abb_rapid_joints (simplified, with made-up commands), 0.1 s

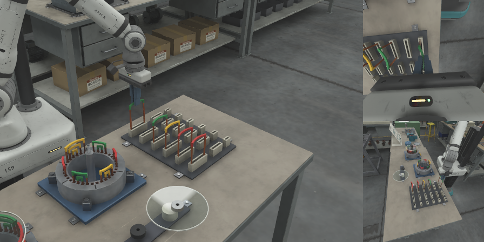R joints -61 15 118 0 47 146, 272 382 985, 0 0 -100, -100 -9 0, 4. Torso joints 485. Camera 1246 -345 1675, -60 59 -54, 68 73 3
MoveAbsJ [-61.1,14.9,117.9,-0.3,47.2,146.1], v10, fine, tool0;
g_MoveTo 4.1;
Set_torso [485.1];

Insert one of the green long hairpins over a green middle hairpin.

MoveAbsJ [-60.4,11.1,115.7,-0.2,53.2,143.5], v300, fine, tool0;
g_MoveTo 0.1;
